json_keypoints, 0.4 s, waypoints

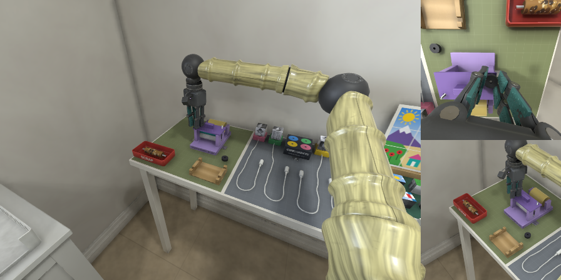R 796 -282 113, 0 0 -100, 92 39 0, 23. Base. Head -25 34. Camera 131 -39 496, 75 -35 -56, -42 -91 0
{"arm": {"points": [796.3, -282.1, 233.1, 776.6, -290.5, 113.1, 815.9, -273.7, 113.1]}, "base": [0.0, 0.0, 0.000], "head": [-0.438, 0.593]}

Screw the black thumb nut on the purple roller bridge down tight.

{"arm": {"points": [796.3, -281.1, 233.6, 787.1, -276.7, 113.6, 805.2, -285.3, 113.6]}, "head": [-0.436, 0.594]}
